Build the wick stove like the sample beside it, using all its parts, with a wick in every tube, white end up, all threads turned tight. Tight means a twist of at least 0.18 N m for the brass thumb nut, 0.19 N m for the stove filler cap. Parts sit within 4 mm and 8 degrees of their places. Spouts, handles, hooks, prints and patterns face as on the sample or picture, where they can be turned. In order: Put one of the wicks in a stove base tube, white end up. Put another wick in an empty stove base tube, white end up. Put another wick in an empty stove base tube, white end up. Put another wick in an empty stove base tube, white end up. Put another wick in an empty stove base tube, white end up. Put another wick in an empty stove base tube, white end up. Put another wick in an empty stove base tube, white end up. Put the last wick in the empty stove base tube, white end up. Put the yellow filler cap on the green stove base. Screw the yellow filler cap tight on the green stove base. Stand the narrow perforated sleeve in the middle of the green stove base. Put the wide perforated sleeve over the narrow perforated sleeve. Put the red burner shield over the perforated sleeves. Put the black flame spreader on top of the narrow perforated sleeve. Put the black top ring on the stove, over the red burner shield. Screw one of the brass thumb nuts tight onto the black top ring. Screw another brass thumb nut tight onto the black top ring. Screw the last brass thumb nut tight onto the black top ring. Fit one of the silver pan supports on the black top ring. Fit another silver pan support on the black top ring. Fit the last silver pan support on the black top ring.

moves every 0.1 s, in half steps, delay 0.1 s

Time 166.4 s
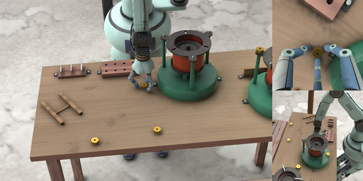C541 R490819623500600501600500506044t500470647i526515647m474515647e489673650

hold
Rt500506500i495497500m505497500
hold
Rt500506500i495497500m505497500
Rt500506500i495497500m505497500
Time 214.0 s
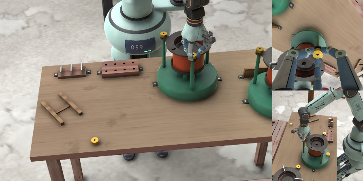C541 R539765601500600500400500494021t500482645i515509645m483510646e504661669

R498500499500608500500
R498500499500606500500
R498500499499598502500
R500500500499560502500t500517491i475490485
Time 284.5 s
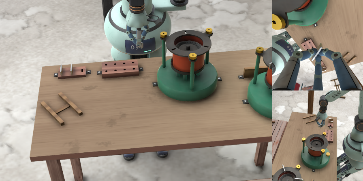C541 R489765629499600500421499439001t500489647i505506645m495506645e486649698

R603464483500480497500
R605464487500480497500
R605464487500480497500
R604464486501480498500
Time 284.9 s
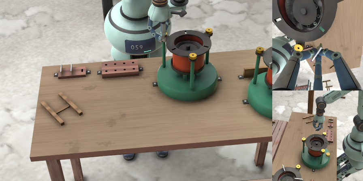C541 R511757625499600500431499428001t500489647i505506645m495506645e488649697

R605464487501480498500
R607466488500480497500
R604476488500482497500
R604496488501480498500
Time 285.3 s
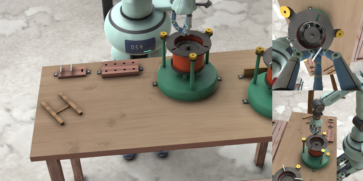C541 R534749623499600500443499418001t500489647i505506645m495506645e493651691

R596518489501480498500
R563540493500486497500
R528550496500492497500
R506534499
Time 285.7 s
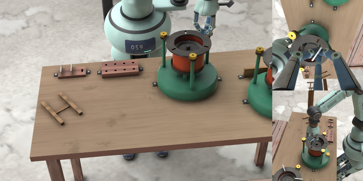C541 R553752621500600500454500411001t500489647i505506645m495506645e502655683

R500512500500498500500
hold
hold
R502522497506500505500
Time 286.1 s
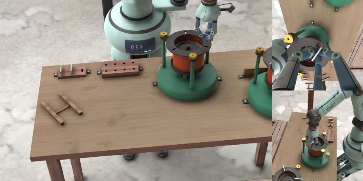C541 R554756620500600500456500410001t500489647i505506645m495506645e504656681

R503540492513500510500
R503532492510500507500
R502514497
R502502504
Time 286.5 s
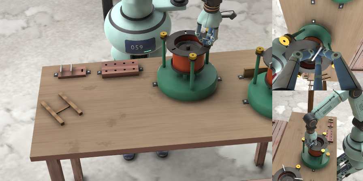C541 R555762619495600506456504410001t500489647i505506645m495506645e508659676

R502500507
R504502501
R504502498498500496500
R498504499494500491500
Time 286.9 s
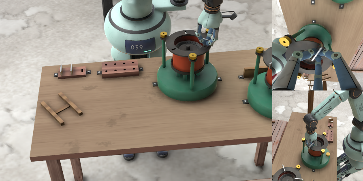C541 R555763620495600506456503410001t500490647i505506645m495506645e509660675

R493506502494500488500i479485482
R496504502497500490500
R498500499498500496500
hold
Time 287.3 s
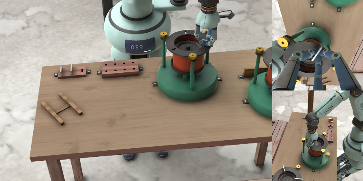C541 R555764620502600503456504410001t500490647i505506645m495506645e506658677

hold
R500506500
R500510500
R500508500
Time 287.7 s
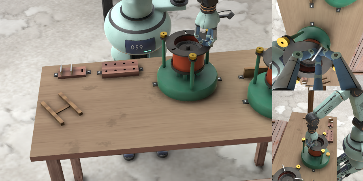C541 R555764620502600502456503410001t500490647i505506645m495506645e506658678

hold
hold
R500500500t500517490i483488487m517488487
R500498500t500506497i494496496m506496496
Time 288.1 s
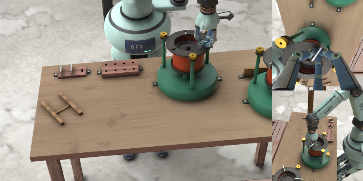C541 R554765620502600502456503410001t500490647i505506645m495506645e506658677

Rt500499500i501500500m499500500
R500494500t500497500i503501500m497501500
R500476500t500496500i504502500m496502500
R497458500500502500500t500492499i508503500m492503500
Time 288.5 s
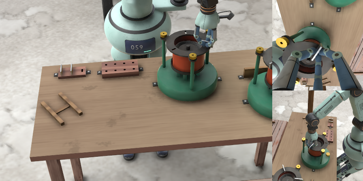C541 R554764620502600502456503410007t500486647i508507645m492507645e506658677

R479446504500508500500i508503501m492503501
R456444505500514500500t500496500i507502501m493502501
R428464506502516501500
R407494510502518501500
